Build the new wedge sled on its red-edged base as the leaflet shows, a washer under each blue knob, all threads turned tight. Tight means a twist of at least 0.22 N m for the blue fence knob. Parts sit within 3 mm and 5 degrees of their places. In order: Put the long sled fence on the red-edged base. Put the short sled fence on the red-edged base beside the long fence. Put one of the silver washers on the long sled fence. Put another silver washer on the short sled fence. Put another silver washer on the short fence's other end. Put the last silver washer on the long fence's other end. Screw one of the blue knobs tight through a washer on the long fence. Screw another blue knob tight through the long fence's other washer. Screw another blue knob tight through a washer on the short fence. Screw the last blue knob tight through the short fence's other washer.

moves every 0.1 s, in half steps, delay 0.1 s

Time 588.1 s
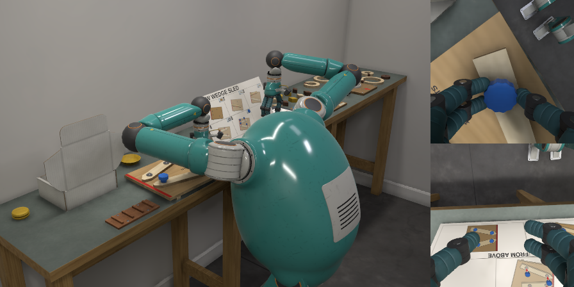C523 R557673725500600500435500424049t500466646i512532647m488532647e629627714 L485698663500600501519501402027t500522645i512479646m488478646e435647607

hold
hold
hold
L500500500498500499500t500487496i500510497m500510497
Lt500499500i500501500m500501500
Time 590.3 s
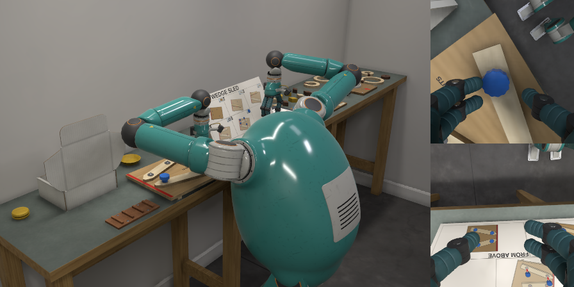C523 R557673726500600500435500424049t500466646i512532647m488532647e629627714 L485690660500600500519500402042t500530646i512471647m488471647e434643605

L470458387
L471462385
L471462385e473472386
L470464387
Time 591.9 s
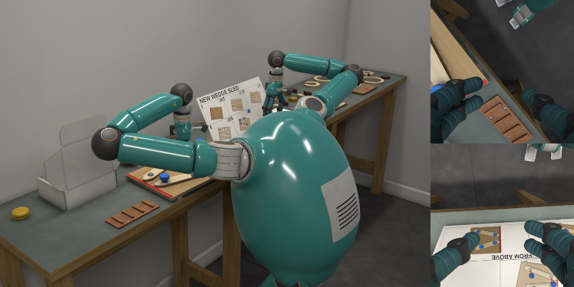C523 R560672726500600500433500425049t500466646i512532647m488532647e631627714 L472671613500600500517500401042t500530646i512471647m488471647e424632558

B511487449
B513485438
B514483432
B514482427
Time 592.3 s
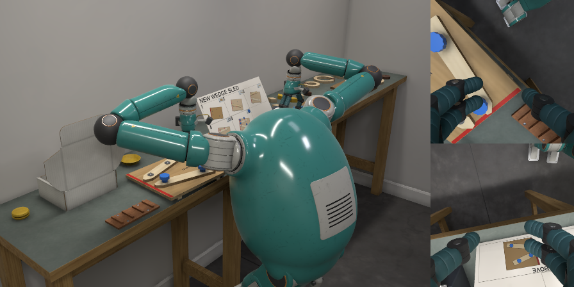C523 R581673731500600500422500437049t500466646i512532647m488532647e647627708 L475671634500600500500500400042t500530646i512471647m488471647e420632584

L502500501 B515481425
B515481426
B514482429
B513484436
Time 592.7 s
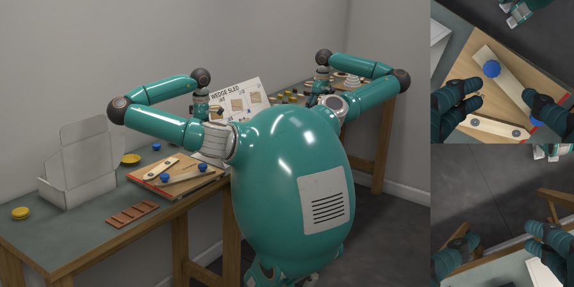C523 R611673732500600500410500456049t500466646i512532647m488532647e670627695 L486671661500600500478500402042t500530646i512471647m488471647e421632625

B511486445
B509489455
B506493468
B504496482
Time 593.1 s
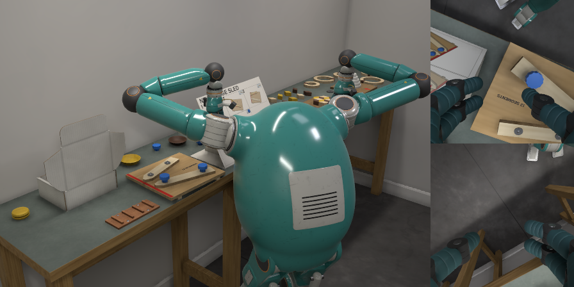C523 R632673729499600500404500471049t500466646i512532647m488532647e685627681 L498671679500600499463499407042t500530646i512471647m488471647e428632655

hold
hold
hold
hold
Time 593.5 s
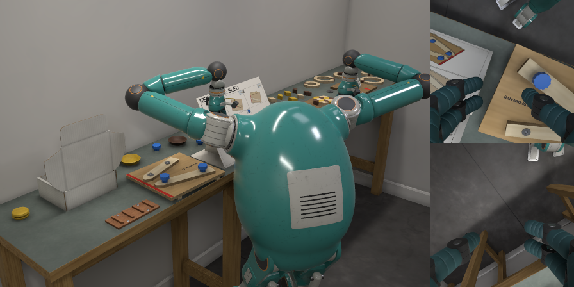C523 R634673728500600500404500473049t500466646i512532647m488532647e688627678 L499671680500600500461500408042t500530646i512471647m488471647e429632661

hold
L497490503500490500500
L491474507500476500500
L480450514500454500500
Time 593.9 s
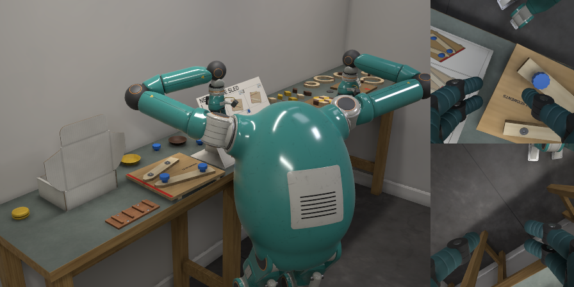C523 R634673728500600500404500473049t500466646i512532647m488532647e687627678 L498670681500600500466500406042t500530646i512471647m488471647e429631660

L472430520500434500500
L465412526499416502500e501450473
Re499494497 L462402529499406502500e508434467
L459402530501402503500e510434465
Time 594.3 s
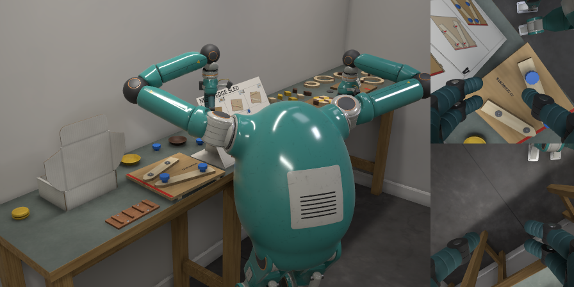C523 R634672728500600501404500473049t500466646i512532647m488532647e688627678 L492653685500600500518500402042t500530646i512471647m488471647e429624656

Re501508503 L457412531499402502500e513444471
L456422533502402501500e514448473
L456438535501400503500e513460481
L451454536499400502500e512466483
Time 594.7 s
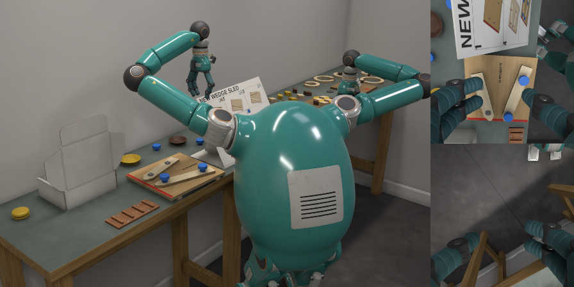C523 R634673728500600500404500473049t500466646i512532647m488532647e688627678 L483635692501600500580500440042t500530646i512471647m488471647e432611649

L450474537499402502500e509476486
L445494540501400503500e502492490
L443516541501400503500e498502495
L439540544501400503500
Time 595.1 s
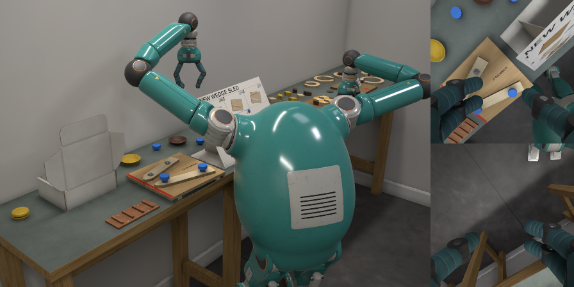C523 R634673728500600500404500473049t500466646i512532647m488532647e688627679 L472631700500600500599500511042t500530646i512471647m488471647e433606646

L439562546501402503500
L439584546502408501500
L442596543502418501500
L445604540500424500500e487526500
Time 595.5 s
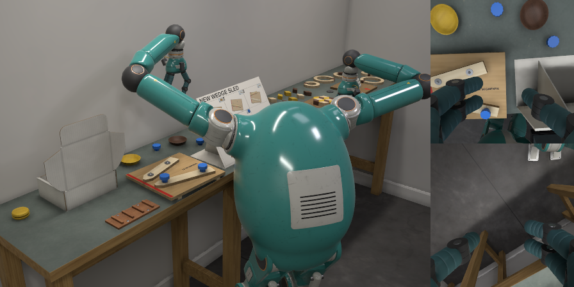C523 R634673728500600500404500473049t500466646i512532647m488532647e688627679 L458646710500600500569500573042t500530646i512471647m488471647e431610646

L447606541500428500500
L450604539501430503500
L450608539501428503500
L448606539502430501500
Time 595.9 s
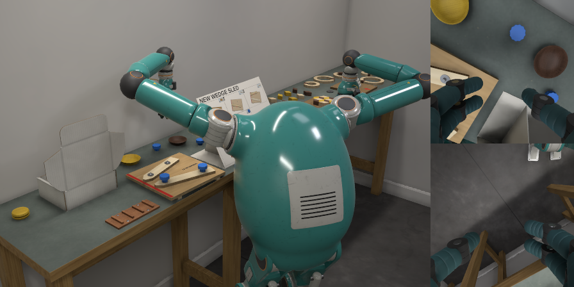C523 R634673728500600500404500473049t500466646i512532647m488532647e688627678 L447669719500600500521500598042t500530646i512471647m488471647e428616647

L448604539502430501500
L453594536501436503500
L461578531499448502500
L474554520502464501500
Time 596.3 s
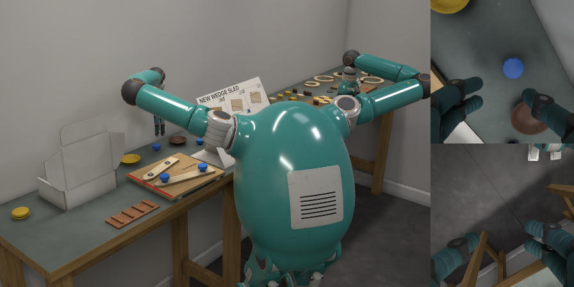C523 R634673728500600500404500473049t500466646i512532647m488532647e688627678 L436690728500600499471500596042t500530646i512471647m488471647e428624653

L483534511502478501500
L492514505502490501500
L497504501500496500500
hold
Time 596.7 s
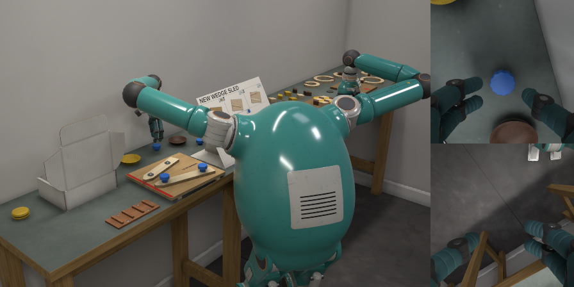C523 R634673728500600500404500473049t500466646i512532647m488532647e688627678 L433696730500600500458500591042t500530646i512471647m488471647e428628656

hold
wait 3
L500498500
hold
hold
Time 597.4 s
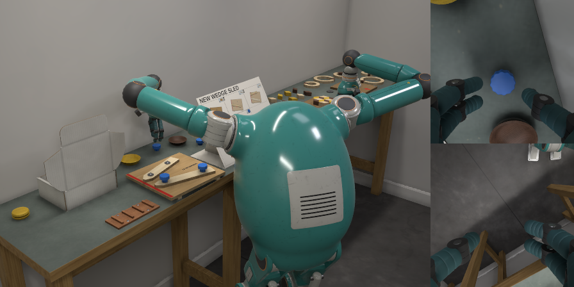C523 R634673728500600500404500473049t500466646i512532647m488532647e688627678 L433696730500600500457500590042t500530646i512471647m488471647e428628656

hold
L501510503
L502518505
L502526505
L501530504
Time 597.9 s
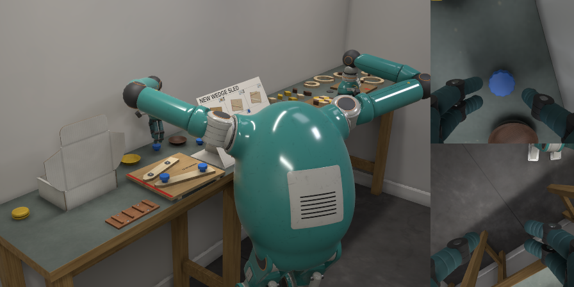C523 R634673728500600500404500473049t500466646i512532647m488532647e688627678 L433699731500600500457500590042t500530646i512471647m488471647e428628657

L501530503
L501526503
L500524500
L498520499
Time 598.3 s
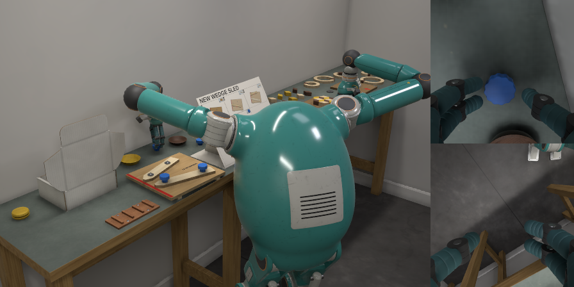C523 R634673728500600500404500473049t500466646i512532647m488532647e688627678 L434705731500600500457500590042t500530646i512471647m488471647e428631658

L500510500
hold
hold
Lt500495500i500505500m500504500
Lt500494500m500505500
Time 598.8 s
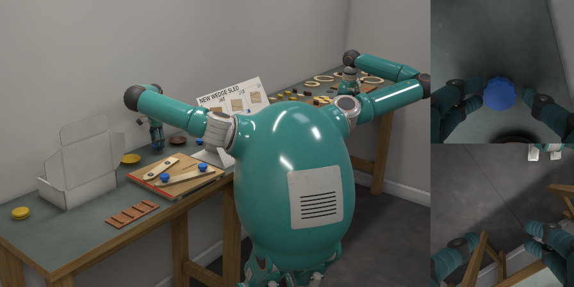C523 R634673728500600500404500473049t500466646i512532647m488532647e688627678 L434707731500600500457500590042t500530646i512471647m488471647e428632659

Lt500494500i500505500m500505500
Lt500494500i500505500m500505500
Lt500498500i500501500m500501500
Lt500490497i500507498m500506498
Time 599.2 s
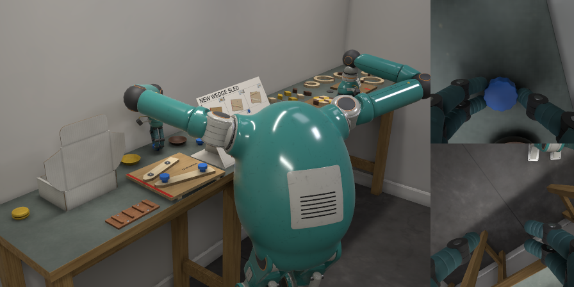C523 R634673728500600500404500473049t500466646i512532647m488532647e688627678 L434707731500600500457500590031t500524646i512476647m488476647e428632659

Lt500483493i500513496m500512496
Lt500482493i500515495m500513496
hold
Lt500485495
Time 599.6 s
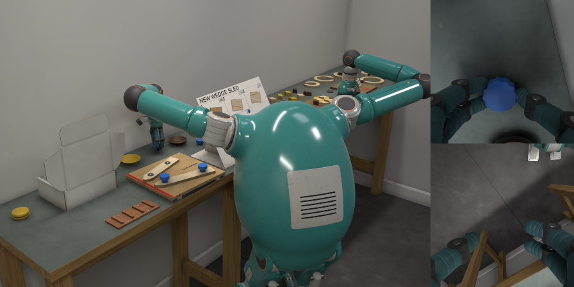C523 R634673728500600500404500473049t500466646i512532647m488532647e688627678 L434707731500600500457500590028t500522645i512476646m488477646e428632659

Li500514496
L500498500
L500486500
L500472500500498500500t500486495i500513496m500511497
L501450492500490500500
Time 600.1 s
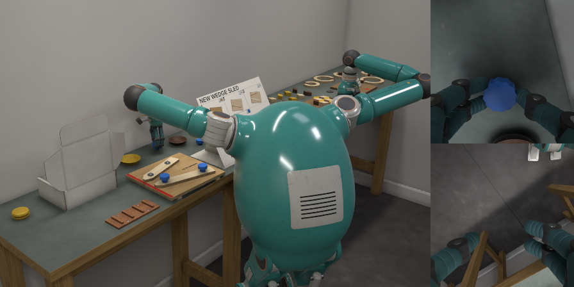C523 R634673728500600500404500473049t500466646i512532647m488532647e688627678 L434705731500600500457500590028t500522645i512477646m488477646e428631658

L505436481500476500500
L511450457500450500500
L517474436500426500500e483474441
L518490421500410500500e485476429
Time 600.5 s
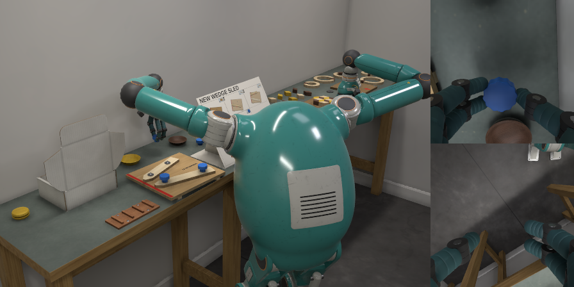C523 R634673728500600500404500473049t500466646i512532647m488532647e688627678 L435694725500600500434500575028t500522645i512477646m488477646e427627653

L519496418500402500500
L522504414498398499500
L522496416500398500500
L522500414498398499500
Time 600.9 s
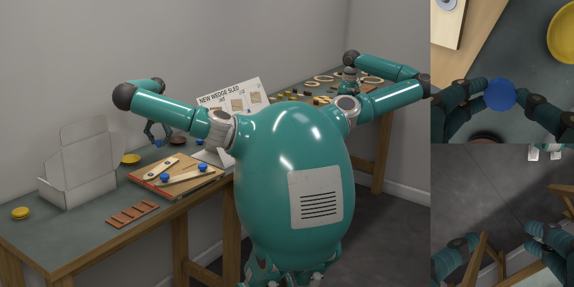C523 R634673728500600500404500473049t500466646i512532647m488532647e688627678 L440693707499600501401499513028t500522645i512477646m488477646e423623637

L522500416498400499500
L518500426498408499500
L515500435500420500500
L512500455500444500500
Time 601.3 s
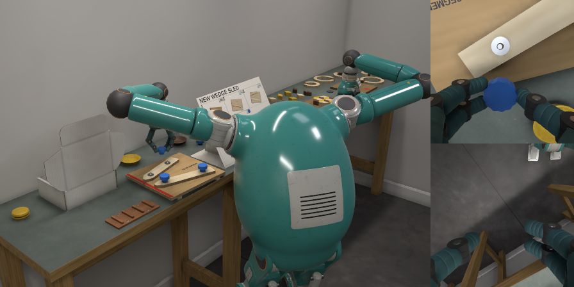C523 R634673728500600500404500473049t500466646i512532647m488532647e688627678 L444693689499600500416500445028t500522645i512477646m488477646e422624621

L508500473499466497500
L502500488499482497500
L501500496
hold
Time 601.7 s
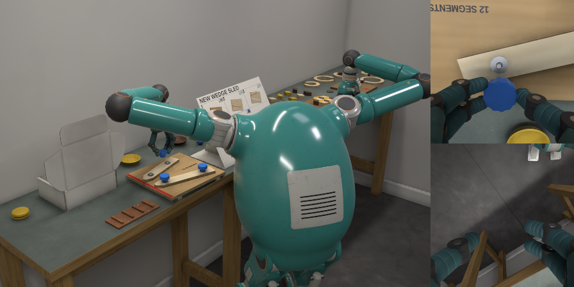C523 R634673728500600500404500473049t500466646i512532647m488532647e688627678 L445693684500600500431500428028t500522645i512477646m488477646e423624614

hold
L512504491
L523508485
L523512485
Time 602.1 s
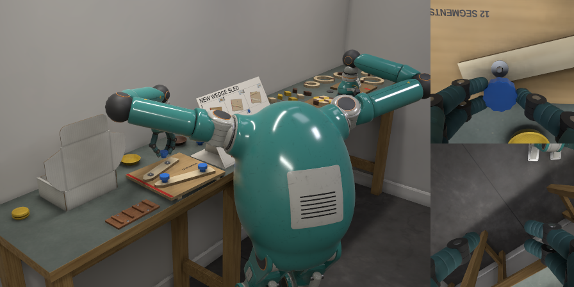C523 R634673728500600500404500473049t500466646i512532647m488532647e688627678 L447694683500600500431500428028t500522645i512477646m488477646e423624613

L517512489500502500500
L511508493
hold
hold
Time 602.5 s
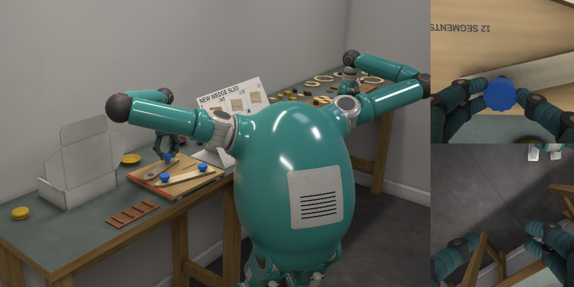C523 R634673728500600500404500473049t500466646i512532647m488532647e688627678 L450696681500600500430500428028t500522645i512477646m488477646e423625613

hold
L500502500
L498506499
L498510499
L500510500
L500508500
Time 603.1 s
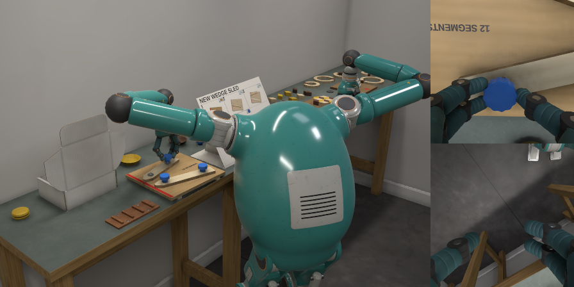C523 R634673728500600500404500473049t500466646i512532647m488532647e688627678 L450697681500600500430500428028t500522645i512477646m488477646e423625613

L500500500
hold
hold
hold
hold
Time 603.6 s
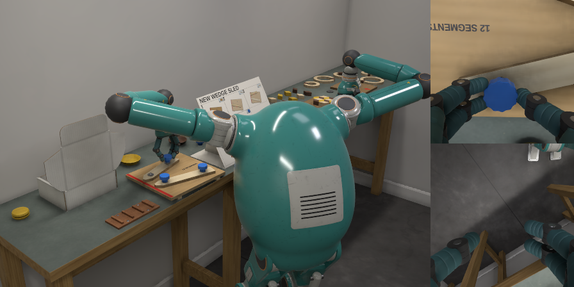C523 R634673728500600500404500473049t500466646i512532647m488532647e688627678 L450697681500600500430500428028t500522645i512477646m488478646e423625613

hold
L500500500500508500500
L500502500500540500500
L500502500500570500500
L500502500500586500500
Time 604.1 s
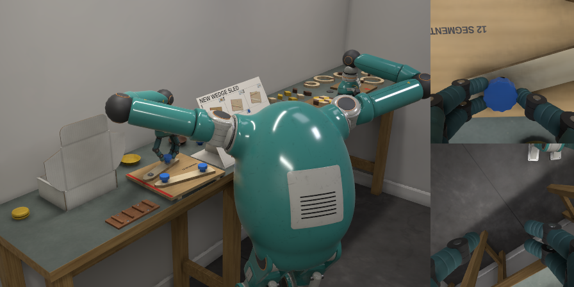C523 R634673728500600500404500473049t500466646i512532647m488532647e688627678 L450697681500600500422500437028t500522645i512477646m488478646e423625613

L501502498500588500500
L501502498500588500500
L499502497500588500500
L499502497500588500500
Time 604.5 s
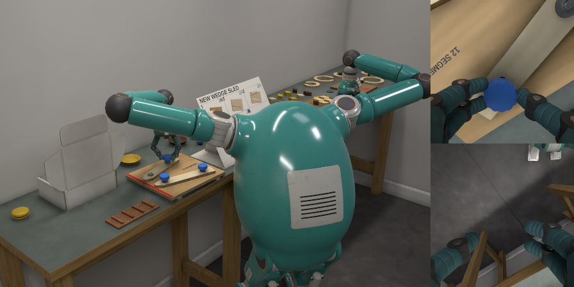C523 R634673728500600500404500473049t500466646i512532647m488532647e688627678 L450697681500600500400500497028t500522645i512477646m488478646e423625613

L499502497500586500500
L499502497500588500500
L499502497500588500500
L499502497500588500500
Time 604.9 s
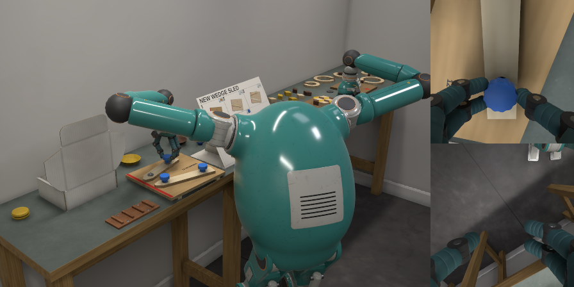C523 R634673728500600500404500473049t500466646i512532647m488532647e688627678 L450697681500600501419500558028t500522645i512477646m488478646e423625613

L499502497500588500500
L499502497500588500500
L497502497500588500500
L497502497500588500500
